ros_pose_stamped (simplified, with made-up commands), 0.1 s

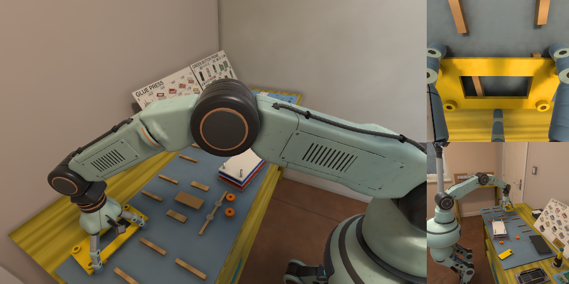R 586 268 30, 0 0 -100, 57 82 0, 142, tips 0 -83 146, 71 41 146, -71 42 146. Base. Camera 160 396 575, 43 -70 -58, -87 -49 -5
pose: {position: {x: 0.5859, y: 0.2679, z: 0.0305}, orientation: {x: 0.298, y: 0.955, z: 0.001, w: 0.001}}
gripper: {position: 0.1421}
thumb: {thumb_x: 0.0000, thumb_y: -0.0831, thumb_z: 0.1460}
index: {index_x: 0.0715, index_y: 0.0414, index_z: 0.1460}
middle: {middle_x: -0.0714, middle_y: 0.0415, middle_z: 0.1457}
base: {forward: 0.0000, left: 0.0000, turn_left: 0.000}

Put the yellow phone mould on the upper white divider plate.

pose: {position: {x: 0.5859, y: 0.2679, z: 0.0310}, orientation: {x: 0.298, y: 0.955, z: 0.001, w: 0.002}}
thumb: {thumb_x: 0.0000, thumb_y: -0.0801, thumb_z: 0.1464}
index: {index_x: 0.0685, index_y: 0.0395, index_z: 0.1465}
middle: {middle_x: -0.0679, middle_y: 0.0396, middle_z: 0.1462}
base: {forward: -0.0001, left: 0.0000, turn_left: 0.000}
